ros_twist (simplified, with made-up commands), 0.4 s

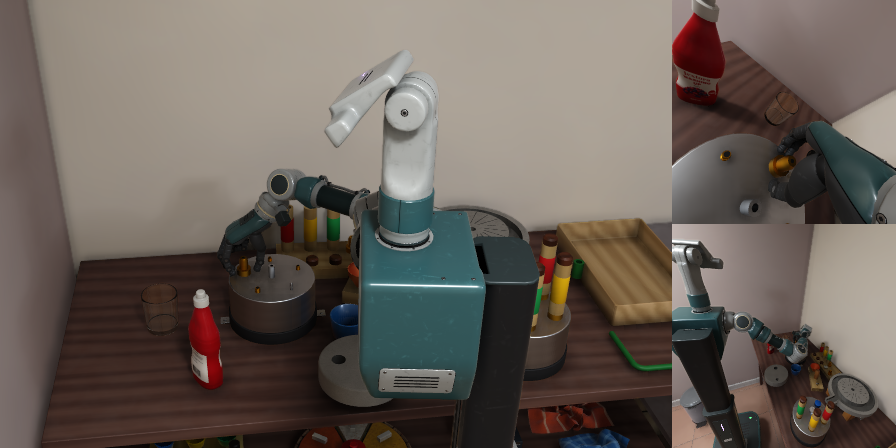R 360 -590 950, -1 0 -100, 99 16 -1, 40, tips 15 19 124, 24 74 126, 6 74 126, -10 40 65, -22 39 59. Base. Camera 128 1001 2010, 1 -86 -51, -100 -2 1

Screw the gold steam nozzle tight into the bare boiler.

twist: {linear: {x: 0.005, y: 0.005, z: -0.004}, angular: {x: 0.00, y: 0.01, z: 1.82}}
gripper: {position: 0.036}
thumb: {thumb_x: 0.000, thumb_y: 0.009, thumb_z: 0.000}
index: {index_x: 0.000, index_y: -0.008, index_z: 0.000}
middle: {middle_x: 0.000, middle_y: -0.008, middle_z: 0.000}
ring: {ring_x: 0.000, ring_y: 0.000, ring_z: 0.003}
little: {little_x: 0.000, little_y: 0.000, little_z: 0.000}
cmd_vel: {linear: {x: 0.000, y: 0.000}, angular: {z: 0.000}}
